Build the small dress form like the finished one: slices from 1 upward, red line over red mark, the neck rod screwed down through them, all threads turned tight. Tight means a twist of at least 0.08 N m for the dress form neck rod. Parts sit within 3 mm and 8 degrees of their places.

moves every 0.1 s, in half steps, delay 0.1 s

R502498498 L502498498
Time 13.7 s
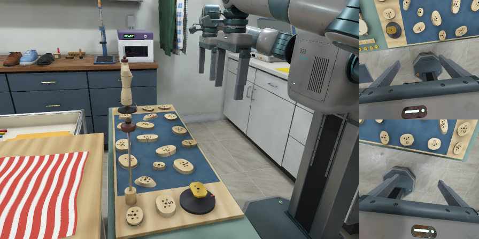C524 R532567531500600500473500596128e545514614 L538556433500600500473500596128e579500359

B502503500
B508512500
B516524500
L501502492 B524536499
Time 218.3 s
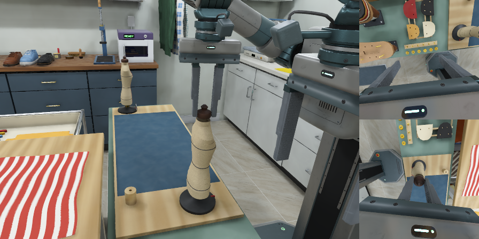C524 R516557387500600500400500503034e513482472 L549556322500600500473500596128e614512273

R500500502500598500500
R500502502500598500500
R502502502500598500500
R502502502500596500500
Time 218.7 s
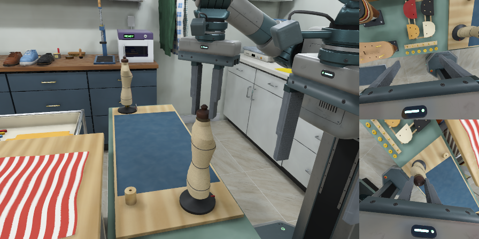C524 R516557387500600500418500557034e515478471 L549556322500600500473500596128e613512273

R502502502500596500500
R500500502500598500500
R500502502500598500500
R500502502500598500500
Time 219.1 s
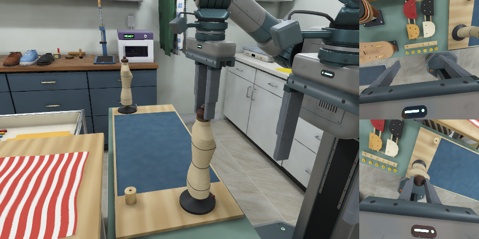C524 R516557387500600501469499595034e519472470 L549556322500600500473500596128e613512273

R500502502498598500500
R500502502500598502500
R500502502500598502500
R500502502500598502500
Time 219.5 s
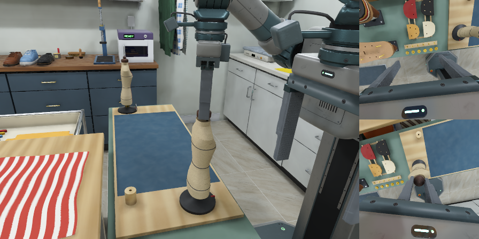C524 R516557387500600501526499597034e522468469 L549556322500600500473500596128e613512273

R500502502500598500500
R500502502500598500500
R500502502500594500500
R502502502500568502500
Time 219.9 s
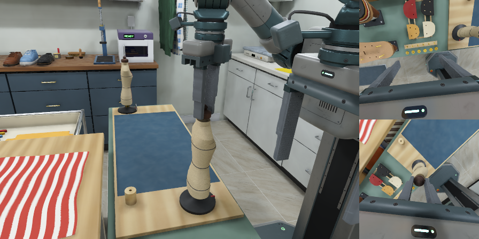C524 R516557387501600501569499572034e525464468 L549556322500600500473500596128e613512273

R502502502500538502500
hold
hold
hold
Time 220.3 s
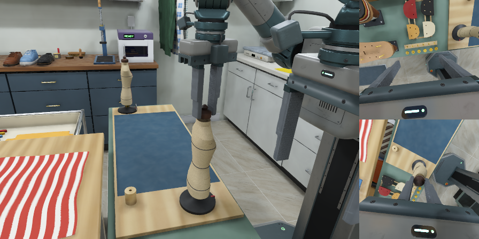C524 R516557387500600501584499554034e528461467 L549556322500600500473500596128e613512273

R502498502500500500500
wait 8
R502498502500500500512
hold
hold
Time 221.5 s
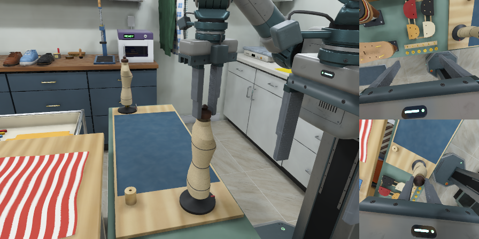C524 R516557387500600501584499554034e528461467 L549556322500600500473500596128e613512273

hold
R502500504500474500500
R500500504498430500500
R500502502498388500500e457548515
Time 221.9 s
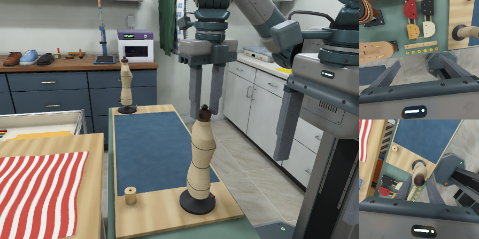C524 R516557387500600501580499560046e526463468 L549556322500600500473500596128e613512273

R500502502498366500500
R500500502500360500500e459554509
R502498502500360500500
R502498502500360500500e464552505
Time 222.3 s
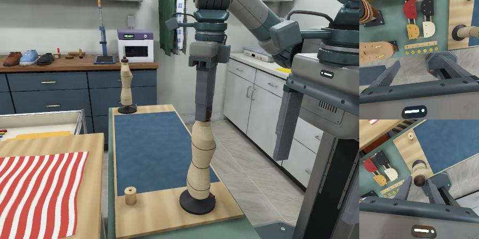C524 R515557387500600500516500599046e519471471 L548556322500600500473500596128e613512273

R502498502500360500500
R500498504500360500500e470550504
R502500504500360500500
R502500504500358500500e476548500
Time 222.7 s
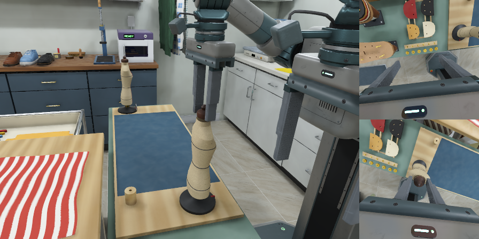C524 R516557387500600500438500579046e514480472 L549556322500600500473500596128e614512273

R504500502500358500500
R502498502500358500500
R502498502500360500500e480544497
R502498502500360500500
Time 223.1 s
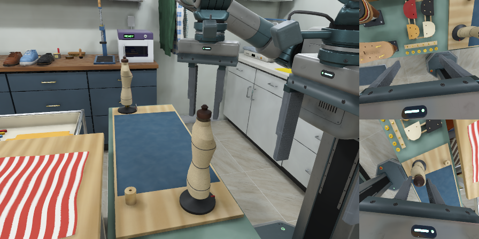C524 R516557387500600500400500507046e510488472 L549556322500600500473500596128e614512273

R502498504500360500500
R502500504500360500500e484542495
R502500504500360500500
R502498502500360500500e490532495
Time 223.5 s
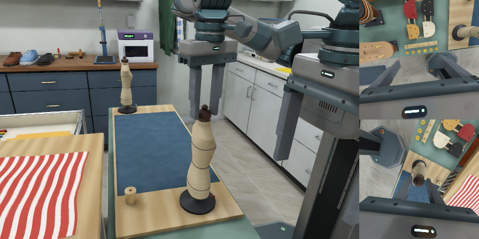C524 R516557387500600501421501439046e508493472 L549556322500600500473500596128e614512273

R502498502500358500500
R502498502500358500500
R502498502498358500500e490534493
R502498502498360500500
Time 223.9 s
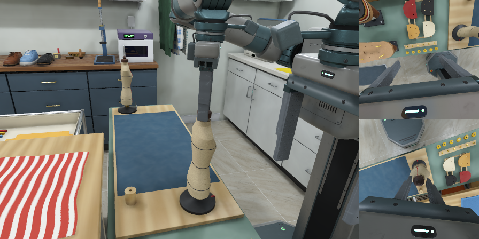C524 R516557387500600501492501400046e506499471 L549556322500600500473500596128e614512273

R502498504500360500500
R502498502500360500500e495528490
R502500502500358500500
R500498502500384500500
